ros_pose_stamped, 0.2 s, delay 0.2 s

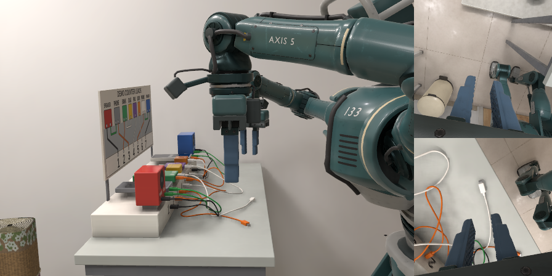R 337 -317 163, 0 -3 -100, -95 33 -1, 23. L 364 330 242, 0 0 -100, 0 -100 0, 22. Base. Camera 336 993 392, 10 -99 -14, -100 -9 -3
right_pose: {position: {x: 0.3366, y: -0.3168, z: 0.1633}, orientation: {x: 0.580, y: -0.814, z: 0.011, w: 0.008}}
right_gripper: {position: 0.0229}
left_pose: {position: {x: 0.3642, y: 0.3297, z: 0.2420}, orientation: {x: 1.000, y: 0.001, z: 0.001, w: 0.001}}
left_gripper: {position: 0.0215}
base: {forward: 0.0000, left: 0.0000, turn_left: 0.000}

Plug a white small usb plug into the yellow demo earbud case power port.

right_pose: {position: {x: 0.3357, y: -0.3194, z: 0.1363}, orientation: {x: 0.585, y: -0.810, z: 0.019, w: 0.025}}
left_pose: {position: {x: 0.3643, y: 0.3296, z: 0.2417}, orientation: {x: 1.000, y: 0.001, z: 0.001, w: 0.001}}
base: {forward: 0.0002, left: 0.0000, turn_left: 0.000}
